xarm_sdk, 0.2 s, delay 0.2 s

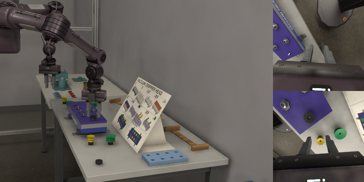R 454 -300 131, 0 0 -100, 86 -50 0, 40. L 293 80 191, 1 0 -100, -86 52 -1, 30. Base. Camera 81 -1871 640, 34 91 -23, 94 -34 4
right.set_servo_cartesian([454.3, -299.6, 131.3, 180.0, 0.0, 59.8])
right.set_gripper_position(309)
left.set_servo_cartesian([293.5, 80.3, 190.9, -179.6, 0.0, -121.1])
left.set_gripper_position(228)
base.move(0.0, 0.0, 0.0)

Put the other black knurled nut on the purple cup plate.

right.set_servo_cartesian([439.7, -393.5, 113.8, 180.2, 0.0, 60.3])
right.set_gripper_position(371)
left.set_servo_cartesian([286.0, 79.3, 194.5, -179.9, -0.1, -121.1])
base.move(0.0, -0.1, 0.0)
